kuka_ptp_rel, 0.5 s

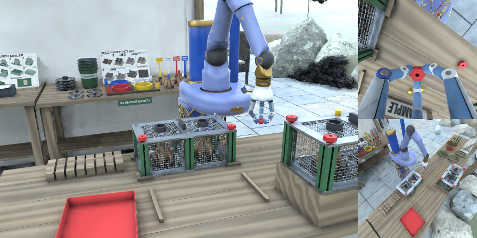R joints 9 26 21 127 -18 30 -64, 412 61 134, 0 0 -100, 0 100 0, 23, tips 0 -19 145, 17 10 145, -17 10 145. Torso joints 582. Base. Camera 1537 -595 584, -91 24 -33, 27 96 -3

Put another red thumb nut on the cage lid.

PTP_REL {A1 23.91, A2 -10.22, A3 6.24, A4 6.69, A5 5.36, A6 3.17, A7 -34.28}
GRIP(8.1)
